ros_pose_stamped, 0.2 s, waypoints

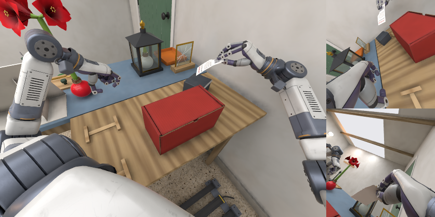R 640 97 1057, -3 91 -42, -1 42 91, 0, tips 15 41 124, 21 52 126, 4 54 125, -12 49 121, -27 49 109. L 344 441 959, 1 0 -100, -94 34 -1, 25, tips 16 -19 107, 17 -75 107, 6 -43 74, -10 -40 66, -21 -39 59. Base. Head 32 47. Camera 118 41 1286, 58 35 -74, 52 -85 0
right_pose: {position: {x: 0.6404, y: 0.0967, z: 1.0566}, orientation: {x: 0.011, y: -0.844, z: -0.537, w: 0.011}}
right_gripper: {position: 0.0000}
right_thumb: {thumb_x: 0.0147, thumb_y: 0.0412, thumb_z: 0.1238}
right_index: {index_x: 0.0206, index_y: 0.0516, index_z: 0.1259}
right_middle: {middle_x: 0.0041, middle_y: 0.0537, middle_z: 0.1248}
right_ring: {ring_x: -0.0123, ring_y: 0.0490, ring_z: 0.1206}
right_little: {little_x: -0.0275, little_y: 0.0495, little_z: 0.1094}
left_pose: {position: {x: 0.3441, y: 0.4409, z: 0.9589}, orientation: {x: -0.575, y: 0.818, z: -0.002, w: 0.003}}
left_gripper: {position: 0.0246}
left_thumb: {thumb_x: 0.0162, thumb_y: -0.0195, thumb_z: 0.1066}
left_index: {index_x: 0.0168, index_y: -0.0747, index_z: 0.1073}
left_middle: {middle_x: 0.0063, middle_y: -0.0434, middle_z: 0.0737}
left_ring: {ring_x: -0.0096, ring_y: -0.0404, ring_z: 0.0659}
left_little: {little_x: -0.0215, little_y: -0.0393, little_z: 0.0592}
base: {forward: 0.0000, left: 0.0000, turn_left: 0.000}
head: {pan: 0.550, tilt: 0.828}

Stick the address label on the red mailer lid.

right_pose: {position: {x: 0.6009, y: 0.1040, z: 1.0713}, orientation: {x: 0.084, y: -0.835, z: -0.541, w: 0.057}}
right_thumb: {thumb_x: 0.0162, thumb_y: 0.0506, thumb_z: 0.1205}
right_index: {index_x: 0.0201, index_y: 0.0442, index_z: 0.1232}
right_middle: {middle_x: 0.0044, middle_y: 0.0517, middle_z: 0.1233}
right_ring: {ring_x: -0.0117, ring_y: 0.0481, ring_z: 0.1202}
right_little: {little_x: -0.0274, little_y: 0.0497, little_z: 0.1094}
left_pose: {position: {x: 0.3441, y: 0.4409, z: 0.9586}, orientation: {x: -0.575, y: 0.818, z: -0.002, w: 0.003}}
left_thumb: {thumb_x: 0.0164, thumb_y: -0.0191, thumb_z: 0.1063}
left_middle: {middle_x: 0.0063, middle_y: -0.0434, middle_z: 0.0738}
left_ring: {ring_x: -0.0096, ring_y: -0.0404, ring_z: 0.0654}
left_little: {little_x: -0.0209, little_y: -0.0386, little_z: 0.0588}
base: {forward: -0.0001, left: 0.0001, turn_left: 0.000}
head: {pan: 0.548, tilt: 0.827}
